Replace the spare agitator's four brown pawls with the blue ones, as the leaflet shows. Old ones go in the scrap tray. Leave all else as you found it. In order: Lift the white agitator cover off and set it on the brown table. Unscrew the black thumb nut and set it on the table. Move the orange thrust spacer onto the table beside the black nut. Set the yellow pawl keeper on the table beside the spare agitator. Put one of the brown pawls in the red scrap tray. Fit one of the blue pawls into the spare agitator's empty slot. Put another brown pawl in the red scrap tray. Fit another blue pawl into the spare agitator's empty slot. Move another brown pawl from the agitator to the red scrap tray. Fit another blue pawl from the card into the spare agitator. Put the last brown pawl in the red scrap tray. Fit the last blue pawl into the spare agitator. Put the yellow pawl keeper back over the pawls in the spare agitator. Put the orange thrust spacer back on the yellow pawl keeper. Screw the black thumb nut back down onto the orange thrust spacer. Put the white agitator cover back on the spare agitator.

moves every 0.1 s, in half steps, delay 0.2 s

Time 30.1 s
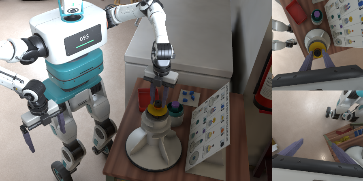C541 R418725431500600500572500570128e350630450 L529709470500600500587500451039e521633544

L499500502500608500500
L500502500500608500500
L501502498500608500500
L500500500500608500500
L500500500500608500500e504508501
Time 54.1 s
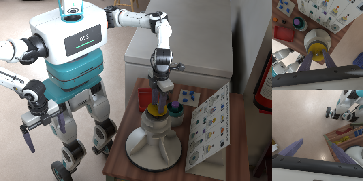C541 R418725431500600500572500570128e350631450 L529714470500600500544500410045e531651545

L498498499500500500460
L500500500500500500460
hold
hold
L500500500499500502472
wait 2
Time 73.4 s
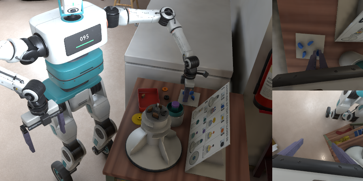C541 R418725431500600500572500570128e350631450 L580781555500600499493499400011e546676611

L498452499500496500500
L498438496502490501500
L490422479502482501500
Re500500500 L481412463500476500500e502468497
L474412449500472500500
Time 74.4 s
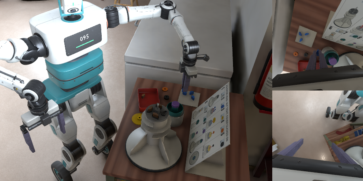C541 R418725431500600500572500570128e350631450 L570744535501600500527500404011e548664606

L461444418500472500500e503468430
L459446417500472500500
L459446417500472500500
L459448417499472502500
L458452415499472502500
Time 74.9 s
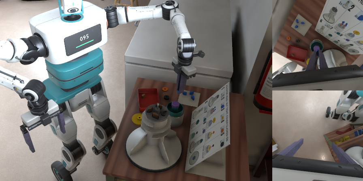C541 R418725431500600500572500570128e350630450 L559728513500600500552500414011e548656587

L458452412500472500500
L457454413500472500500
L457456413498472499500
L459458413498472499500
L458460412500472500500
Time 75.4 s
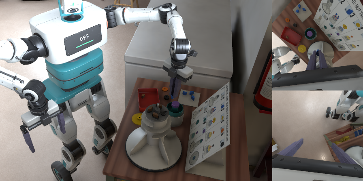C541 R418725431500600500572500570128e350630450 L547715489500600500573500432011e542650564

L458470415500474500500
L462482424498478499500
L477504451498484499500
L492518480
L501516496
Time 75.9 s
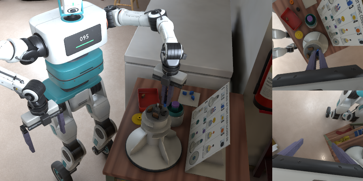C541 R418725431500600500572500570128e350630450 L537709468500600501586500450011e528648542

hold
hold
hold
hold
L499510502
L499520502
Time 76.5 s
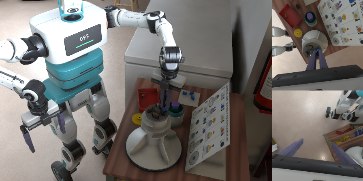C541 R418725431500600500572500570128e350631450 L537711468500600500587500450011e528649542

L500524500
L500522500
L500518500
L500514500
L500512500
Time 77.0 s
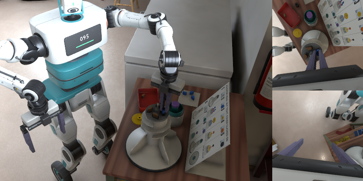C541 R418725431500600500572500570128e350631450 L537716468500600500587500450011e530652543

L500510500
L500506500
hold
hold
L500500500500498500510
L500500500500498500505
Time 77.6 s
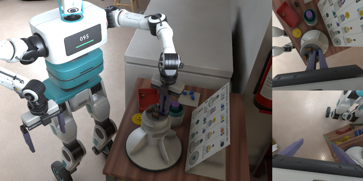C541 R418725431500600500572500570128e350631450 L537718468500600500587500450011e530653543

hold
hold
hold
hold
L500492500
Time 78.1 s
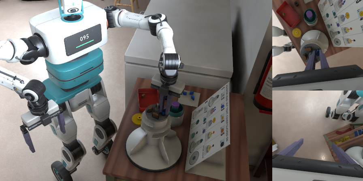C541 R418725431500600500572500570128e350631450 L537718468500600500587500451016e530653543

L500478500
L498468499500506500520
L497466501500516500500
L499466502500524500500
L499468502500532500500
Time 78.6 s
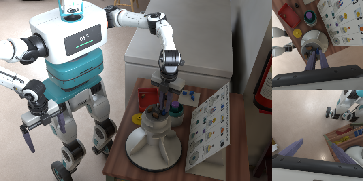C541 R418725431500600500572500570128e350631450 L537713468500600500585500448016e529651542

L493470503502538501500
L483462508502540501500
L481466507500540500500
L482478505500540500500
L481486504499538502500
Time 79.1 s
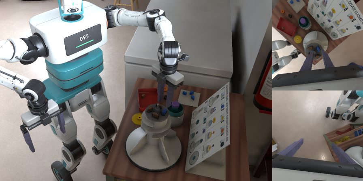C541 R417725431500600500572500570128e350630450 L535704469501600500561499421036e528646543

L476488508502538501500
L473492508502538501500
L471498507500538500500
L473504508500538500500
L473508508500538500500
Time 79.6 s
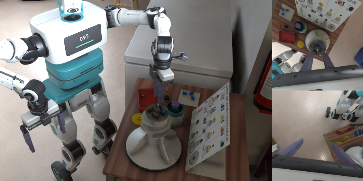C541 R418725431500600500572500570128e350631450 L528701470500600500528500404036e529645545

L474512507500536500500
L479516506500534500500
L486516503502528501500
L493512503502518501500
L497508501499510502500
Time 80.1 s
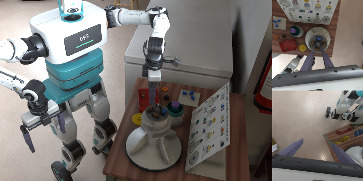C541 R418725431500600500572500570128e350631450 L522705472500600500495500400036e530646546

hold
hold
hold
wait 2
L502510501
L502522501
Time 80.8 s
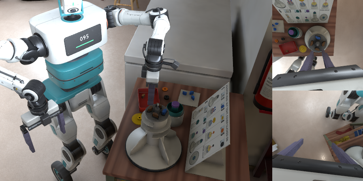C541 R418725431500600500572500570128e350631450 L521706472500600500490500400036e531647546

L500536500e503508499
L500542500
L500538500
L500530500
L500524500
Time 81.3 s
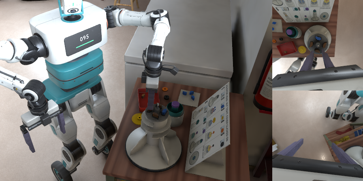C541 R418725431500600500572500570128e350631450 L522715472500600500490500400036e532650547

L500516500
L500508500
hold
L500500500501502498500
L500500500501502498464
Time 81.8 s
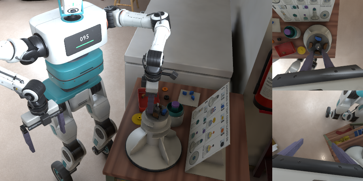C541 R418725431500600500572500570128e350631450 L522718472500600500490500400036e533652547

L500500500500500500500
hold
hold
hold
hold
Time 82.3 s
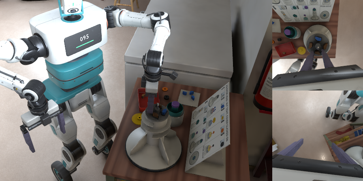C541 R418725431500600500572500570128e350631450 L522718472500600500490500401022e533652547

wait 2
L500486500
L500472500
L498460503
L494460513
L481480543
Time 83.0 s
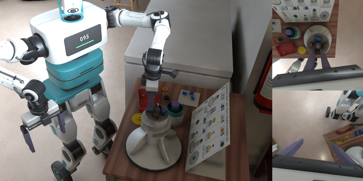C541 R418725431500600500572500570128e350631450 L522714472500600500490500401022e532650547

L472506575
L470524593
L472536599
L478544601
L483546602
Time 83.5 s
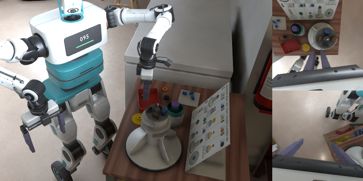C541 R418725431500600500572500570128e350631450 L516714489501600499490499401022e541648563

L490548602
L496550600
L504552599
L509552598
L516554595e503526596
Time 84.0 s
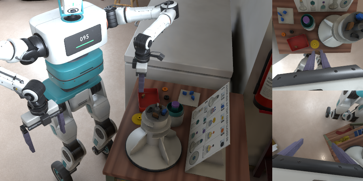C541 R418725431500600500572500570128e350631450 L512725514500600499490499401022e547653581

L521558591
L527560590
L532562586
L535566581
L537570575
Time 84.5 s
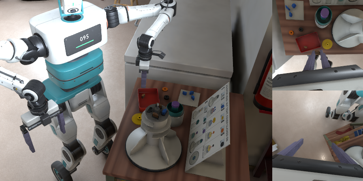C541 R418725431500600500572500570128e350631450 L518743543500600500490499401022e546665615

L535578567
L533584555
L523580537
L513572521
L506558509e508508484
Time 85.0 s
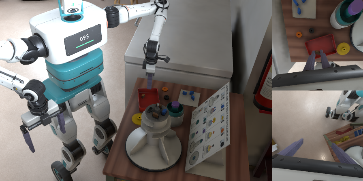C541 R418725431500600500572500570128e350631450 L527764561499600500490500401022e538672631

L502544501e511504481
L501532498
L500526500
L500518500
L500512500
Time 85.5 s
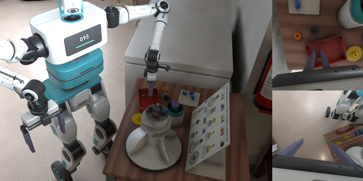C541 R418725431500600500572500570128e350631450 L529778563500600500490500401022e541674627

L500508500
L500506500500500500511
hold
hold
hold
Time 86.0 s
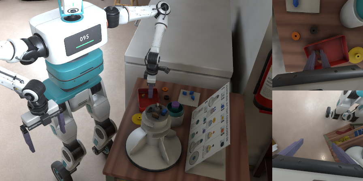C541 R418725431500600500572500570128e350631450 L529781563500600500490500401022e541674626

hold
hold
L500486500
L500470500
L499456502
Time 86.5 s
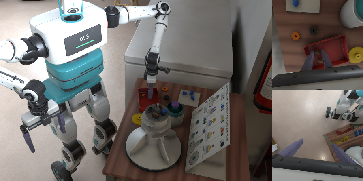C541 R418725431500600500572500570128e350631450 L529780563500600500490500401033e541674627

L503448499500502500496
L521450497500512500500
L544460498500522500500
L566474498500530500500
L582486497500534500500
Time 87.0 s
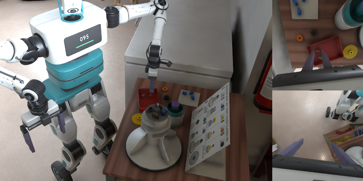C541 R418725431500600500572500570128e350631450 L533767563500600500481500402029e538671632

L587494496500536500500
L587496496501538498500
L589498497501538498500
L590498495500538500500e518490473
L589500497500536500500
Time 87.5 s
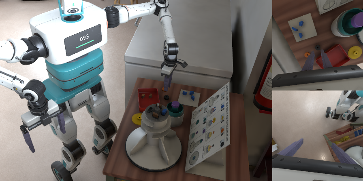C541 R418725431500600500572500570128e350631450 L557765562500600500449500414029e539670630

L587502496499536497500
L586506497501538498500
L586508497501538498500
L582514497499536497500
L572518497498532499500
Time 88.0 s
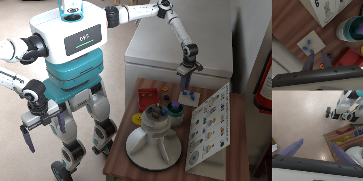C541 R418725431500600500572500570128e350630450 L581766561499600500422500437029e544670619

L547520498500522500500
L523518498501514498500
L509512501
L503504502499502497500
hold
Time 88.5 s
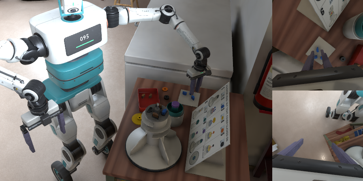C541 R418725431500600500572500570128e350631450 L592770560499600500412500453029e547672611

hold
hold
L501514498
L499528497500502500500
L499536497
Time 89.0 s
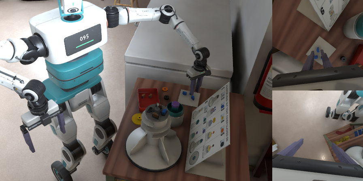C541 R418725431500600500572500570128e350630450 L593772560500600500412500453029e547673611

L501536498
L500530500
L498520499
L500510500
hold
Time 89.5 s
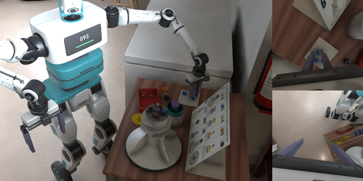C541 R418725431500600500572500570128e350630450 L592780560500600500411500454029e547677608

hold
hold
L500500500500500500471
hold
hold
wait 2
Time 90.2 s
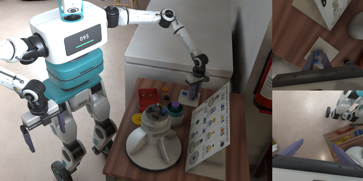C541 R418725431500600500572500570128e350630450 L592781560500600500411500454012e547677608

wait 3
L500486500
L500468500
L498448499500504500500
L492434494500508500500e498470521
L474422488502514501500e494466523
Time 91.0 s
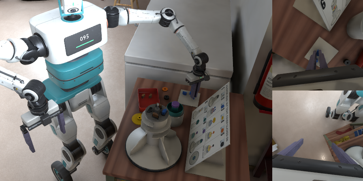C541 R418725431500600500572500570128e350630450 L592777560500600500411500453011e547675609

L453414476501520503500e494468527
L441416466499522502500e492468519
L433426460502522501500
L428432452502524501500
L426438448501524503500
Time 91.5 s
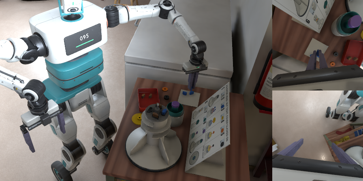C541 R418725431500600500572500570128e350631450 L582754553501600500405501469011e545666617

L425442443501522503500
L426444438499522502500
L428446435500522500500
L430450432500522500500e509472446
L433452427501522503500e508466438
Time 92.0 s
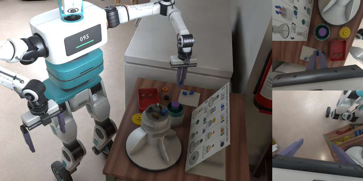C541 R418725431500600500572500570128e350631450 L561737538501600500400501491011e547660610

L435454425501524503500
L437454422499524502500
L439456418499522502500
L446456416500522500500
L448458412498522499500
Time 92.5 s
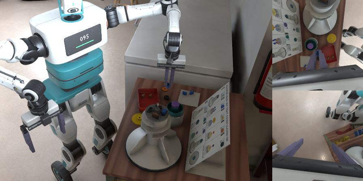C541 R418725431500600500572500570128e350631450 L543724517500600500401500513011e548652590

L452460410498522499500
L456462408500522500500
L458464405499522502500e463476408
L462468402497522501500e456480408
L467476406498522499500
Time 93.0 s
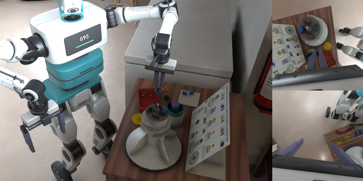C541 R418725431500600500572500570128e350630450 L529712493500600501406500534011e540646563

L473488415498520499500
L484506444498512499500
L496520478498506499500
L502516497
hold
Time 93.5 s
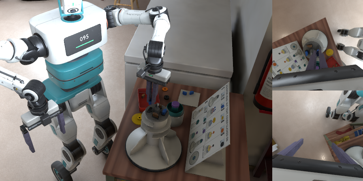C541 R418725431500600500572500570128e350631450 L522709472500600501413500549011e531647546

L500500500
hold
hold
hold
L500510500
L500520500
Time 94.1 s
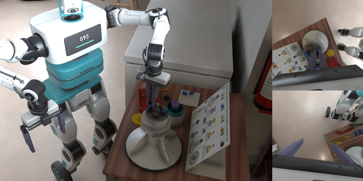C541 R418725431500600500572500570128e350631450 L522711472500600500413500549011e531647546

L500524500
L500522500
L500518500
L500516500
L500512500
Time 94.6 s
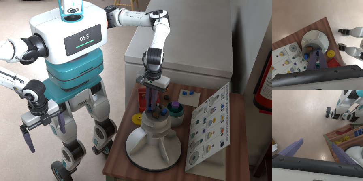C541 R418725431500600500572500570128e350631450 L522716472500600500413500550011e532649546

L501510498
hold
L501502498
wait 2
L501502498500500500510
L501502498500500500505
hold
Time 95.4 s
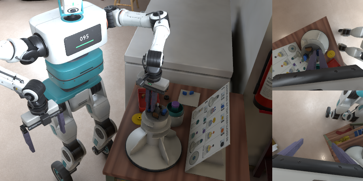C541 R418725431500600500572500570128e350631450 L522718472500600500413500549011e532651546

hold
L507496497
L503486499
L503468499498498499520
L503452499498494499500
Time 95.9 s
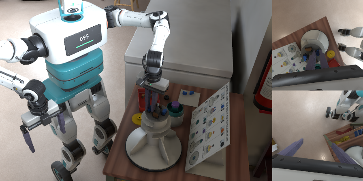C541 R418725431500600500572500570128e350631450 L522718472500600501413499549016e532650546

L506442502500484500500
L507436504500476500500
L518440512500470500500
L539450524500468500500
L543482526500470500500
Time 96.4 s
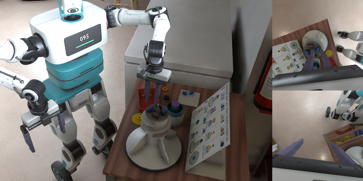C541 R418725431500600500572500570128e350631450 L523704472500600500407500537036e530643548

L534520521500474500500
L520536513500480500500
L508530506500486500500
L502516501500492500500
hold
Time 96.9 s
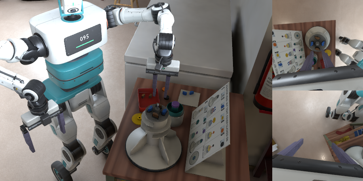C541 R418725431500600500572500570128e350631450 L532704478500600500401500513036e534644553

hold
hold
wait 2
L500512500
L500524500
L500536500
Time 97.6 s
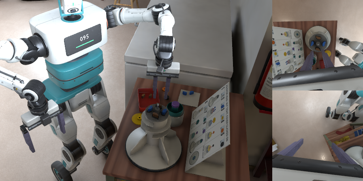C541 R418725431500600500572500570128e350631450 L532706478500600500401500510036e535645553

L500542500
L500538500
L500530500
L500524500
L500518500
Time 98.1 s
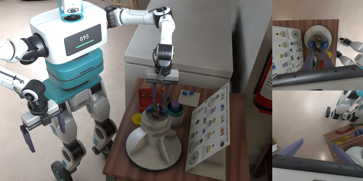C541 R418725431500600500572500570128e350631450 L532716478500600500401500510036e536650553

hold
hold
L500500500500500500464
hold
hold
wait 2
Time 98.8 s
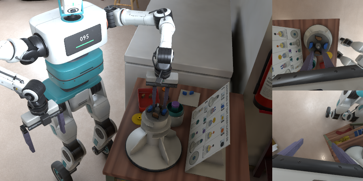C541 R418725431500600500572500570128e350631450 L532719478500600500401500510036e537651553

hold
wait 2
L500488500
L500474500
L500462500
L498460506500504500500
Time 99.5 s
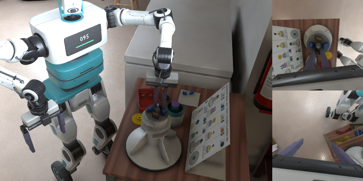C541 R418725431500600500572500570128e350631450 L532717478500600500401500510022e536650553

L493478529500514500500e508478527
L489502555502526501500e523490549
L488520572502532501500
L485534577502534501500
L485542577502536501500
